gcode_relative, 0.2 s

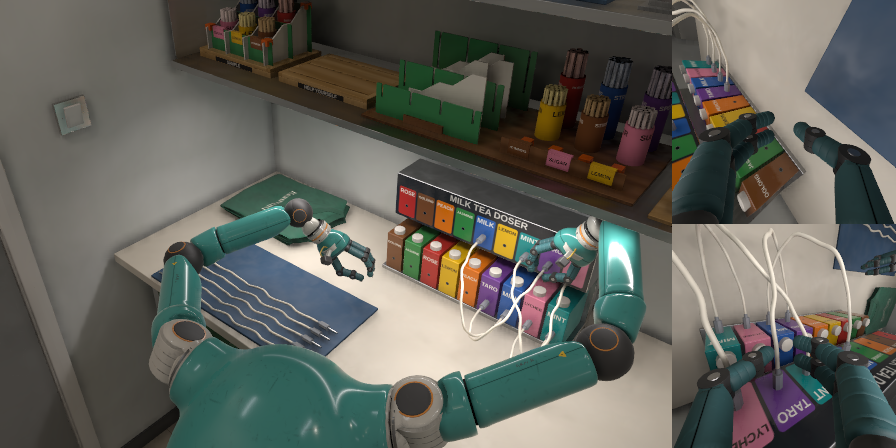R 566 -401 227, 22 48 -85, 24 82 52, 20, tips 0 -19 145, 12 18 146, -12 18 147. L 582 18 99, 11 -71 -70, -4 70 -72, 20, tips 0 19 145, 12 -18 146, -12 -18 147. Base. Camera -595 -328 1060, 79 28 -55, 34 -94 0

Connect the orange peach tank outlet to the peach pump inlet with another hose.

T1 G91 G1 X-22.6 Y16.7 Z12.1 A7.1 B-1.8 C-1.7 S20.1
T1 M100 (middle) 0.0 -1.1 0.0
T2 G91 G1 X0.9 Y34.0 Z2.4 A2.6 B1.7 C4.6 S20.5
